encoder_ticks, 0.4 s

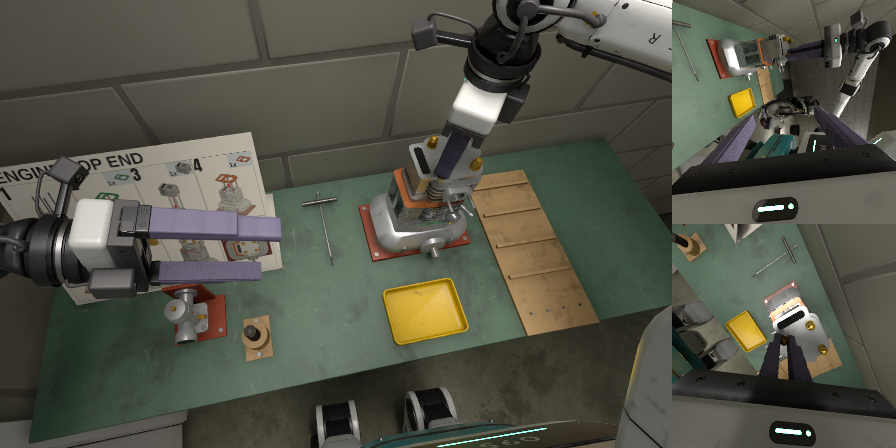R joints 119 19 -103 78 -62 93 2, 492 -81 279, -1 0 -100, 82 -57 -1, 13. L joints 106 87 -97 112 -21 70 -162, 360 201 335, 0 -94 -34, 1 -34 94, 110. Torso joints 329. Base. Camera 204 136 708, 44 -7 -90, -14 -99 1
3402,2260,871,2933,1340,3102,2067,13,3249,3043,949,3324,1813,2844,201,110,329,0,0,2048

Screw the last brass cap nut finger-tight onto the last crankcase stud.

3449,2241,791,2928,1401,3060,2593,0,3249,3042,949,3322,1813,2844,201,110,329,0,0,2048
